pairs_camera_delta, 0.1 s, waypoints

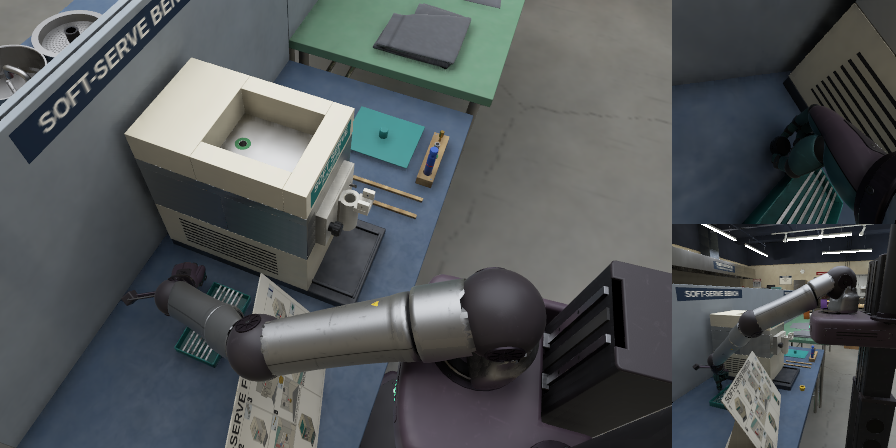R -373 171 1262, -4 55 83, -14 -83 54, 13, tips 15 27 124, 15 67 125, 6 44 69, -10 40 61, -21 40 55. Base. Camera 1188, 4 -55 -83

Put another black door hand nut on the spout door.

position x=+5 y=-17 z=-36 rotation rx=-0.2 ry=-0.1 rz=+0.5 grip=-13 thumb thumb_x=+1 thumb_y=+17 thumb_z=-5 index index_x=+2 index_y=-17 index_z=-5 middle middle_x=+0 middle_y=+0 middle_z=-3 ring ring_x=+0 ring_y=+1 ring_z=-3 little little_x=+1 little_y=+0 little_z=+0 | base forward=+0 left=+0 turn_left=+0.0
